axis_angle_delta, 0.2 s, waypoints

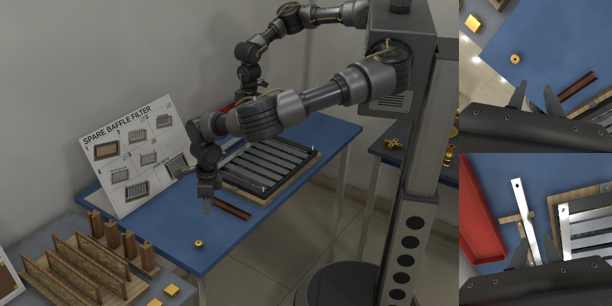R 549 -226 950, 0 0 -100, -92 40 0, 30. L 549 377 960, 0 0 -100, 17 -99 0, 35. Base. Camera 179 1545 1949, 21 -81 -54, -97 -24 -1

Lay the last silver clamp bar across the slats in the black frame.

right position: 0.5 -3.1 -2.3; rotation: 0.03 -0.08 -1.00 0.4
left position: 0.0 0.0 0.0
